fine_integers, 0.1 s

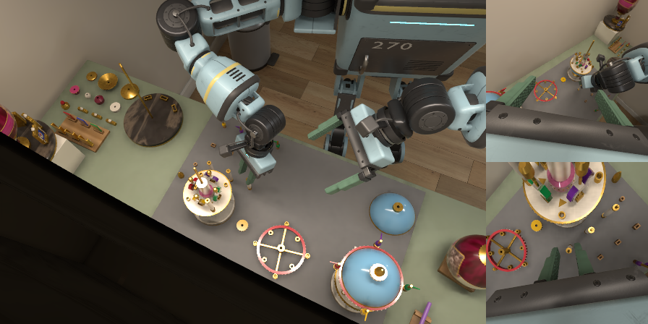R 423 -390 119, 23 -26 -94, -76 -65 -1, 28. L 477 -208 367, 26 -72 -64, -94 -34 -1, 110. Base. Camera 791 -258 1051, -39 -14 -91, -14 99 -9
42325,-38977,11946,26940,-12328,4814,2802,47685,-20753,36703,20197,-14273,9534,11000,0,0,0

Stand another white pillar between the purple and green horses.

42249,-38912,11247,26940,-12338,4815,2802,47685,-20759,36687,20196,-14271,9530,11000,-15,9,0
